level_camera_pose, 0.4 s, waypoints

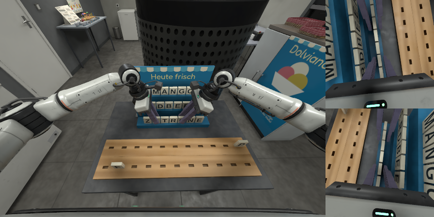R 97 441 331, -45 89 -1, -2 0 100, 28. L -33 441 329, 31 95 1, 2 0 -100, 28. Base. Head 0 48. Camera 1352, 0 74 67, 100 0 0
R524610333455589499498500600028 L492610332531595501502500400028 B500500500 E500500

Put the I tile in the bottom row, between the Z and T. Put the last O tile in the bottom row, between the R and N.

R527597324460592500498500600028 L491597325531595501502500400028
